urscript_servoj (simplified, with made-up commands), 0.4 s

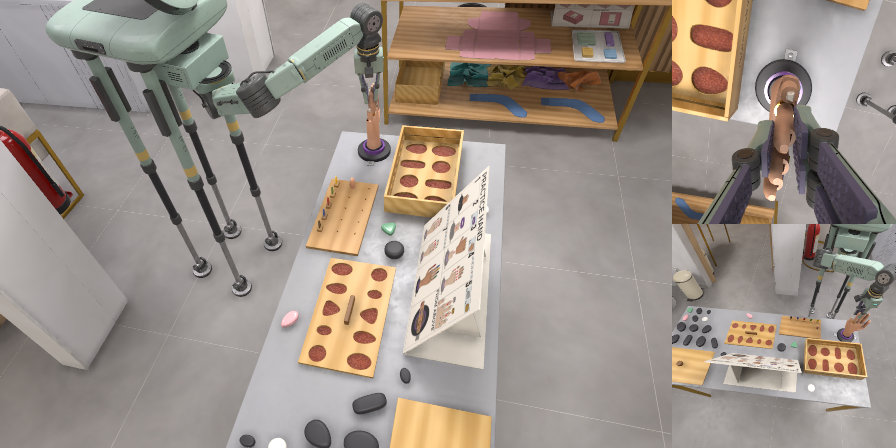R joints 32 116 -76 84 -64 105 124, 721 137 239, 0 1 -100, -91 -41 -1, 15. Torso joints 610. Base. Camera 1274 -1027 1125, -36 55 -75, 89 44 -10
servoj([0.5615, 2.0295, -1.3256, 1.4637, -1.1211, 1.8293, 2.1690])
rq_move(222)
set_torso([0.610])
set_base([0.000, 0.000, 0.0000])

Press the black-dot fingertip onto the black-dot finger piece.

rq_move(190)
